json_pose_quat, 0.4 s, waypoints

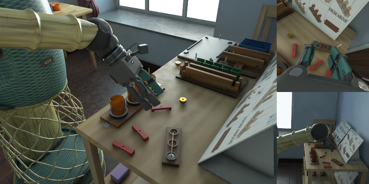R 704 -31 963, 60 20 -77, 30 -95 0, 45. Camera 953 -481 1343, -45 68 -57, 85 53 -4
{"arm": {"position": [0.704, -0.031, 0.963], "rotation": [0.053, -0.930, -0.145, -0.333], "gripper": 0.045}}

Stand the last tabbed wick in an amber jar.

{"arm": {"position": [0.783, -0.088, 0.958], "rotation": [0.031, -0.937, -0.089, -0.337]}}
